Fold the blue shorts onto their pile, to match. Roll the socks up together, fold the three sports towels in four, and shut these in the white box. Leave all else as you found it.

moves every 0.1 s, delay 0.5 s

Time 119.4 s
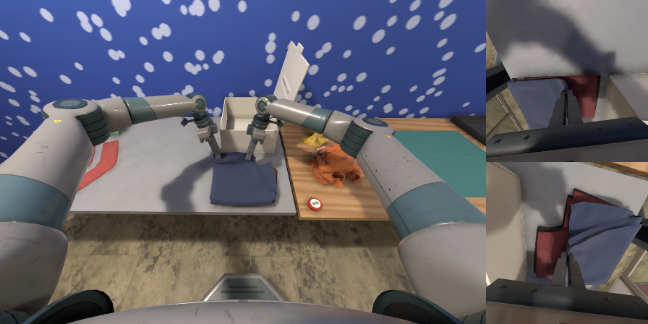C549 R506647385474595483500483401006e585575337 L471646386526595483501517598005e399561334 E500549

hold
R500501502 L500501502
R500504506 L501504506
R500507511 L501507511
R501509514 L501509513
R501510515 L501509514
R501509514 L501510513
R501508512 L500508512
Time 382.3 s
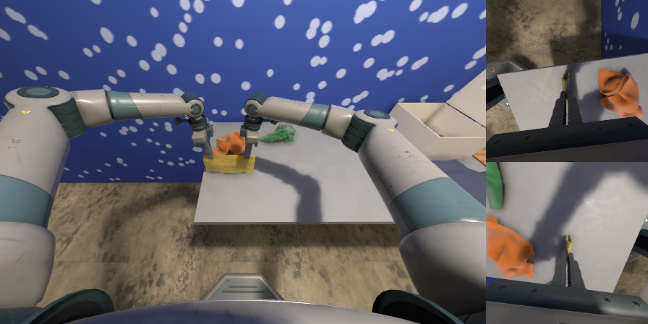C549 R505642385489599500501500400005e584570338 L462642385511599500499500600005e392552331 E500549

hold
hold
R501499499
hold
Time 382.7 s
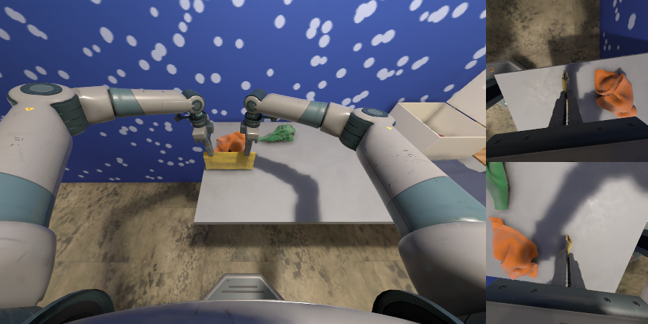C549 R505642386489599500501500400005e583569338 L462641386511599500499500600005e393551332 E500549

hold
hold
hold
hold
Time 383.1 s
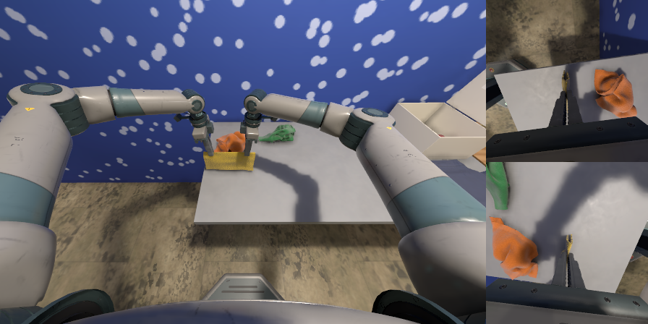C549 R505642386489599500501500400005e583569338 L462642386511599500499500600005e393551332 E500549

hold
hold
hold
hold
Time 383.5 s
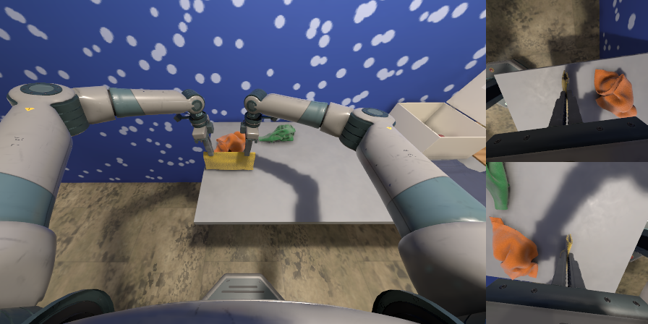C549 R505642386489599500501500400005e583569338 L462642386511599500499500600005e393551332 E500549

hold
hold
hold
hold
hold
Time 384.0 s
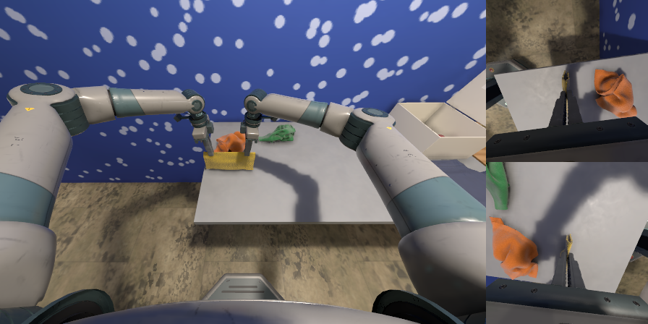C549 R505642386489599500501500400005e583569338 L462642386511599500499500600005e393551332 E500549

hold
hold
hold
R501504496504500500500 L500504496504500500500
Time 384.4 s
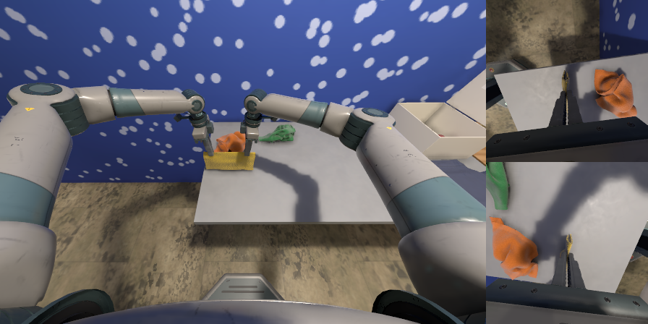C549 R505642386489599500501500400005e583569338 L462642386511599500499500600005e393551332 E500549

R501509493509500500500 L500509493509500501500
R501513489513500500500 L500513489513500501500
R501514487514500500500 L501514487515500500500
R501515486515500500500 L500515485515500500500
R501517485514500500500 L500516484515500500500
R500518483514500500500 L500517483514500500500
R501517482514500500500 L501518482514501500500
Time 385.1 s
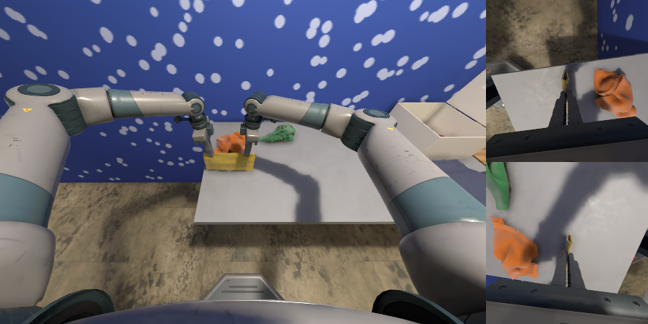C549 R505644385489599507501507400005e587571337 L462644385510599506499494600005e390551330 E500549

R501517480515500500500 L501517481514501500500
R501517480515500500500 L501517480514500500500
R501517480514500500500 L501516479514500500500e493525493
R500516480513500500500 L501516480514500500500e495528493
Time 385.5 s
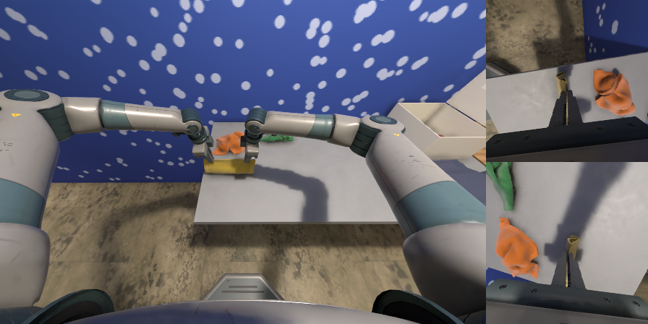C549 R505650380490596524501524403005e592575335 L462650380510596525499475597005e384554327 E500549

R500515479513500500500 L501515480513500500500e496528493
R501515479513500500500 L500515479513500500500
R501515478512500500500 L500515479513500501500
R501515478512500501500 L501515478513500501500
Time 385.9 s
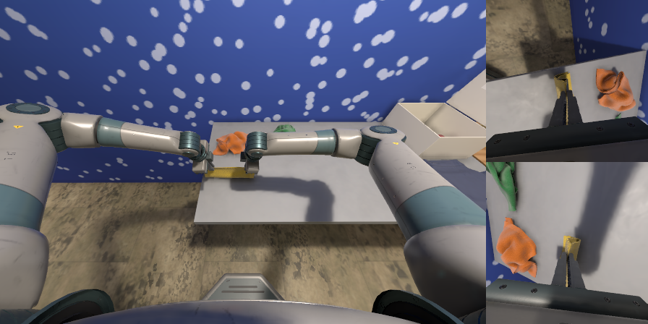C549 R505656374490590541501542409004e595583332 L462657374510591541499459591005e380562325 E500549

R501515479512500500500e497525490 L501514479512500500500
R501513480511500500500e495523491 L501512480511500500500
R500511483510500500500e495519492 L500510483510500500500
R500509485508500500500 L500508486508500500500
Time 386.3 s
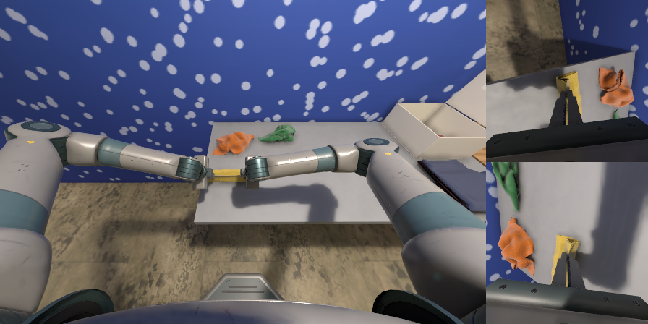C549 R505663366489583555501556417004e595592329 L462663367510583555499445584005e379573322 E500549

R501505491 L501505491505500500500
hold
hold
hold
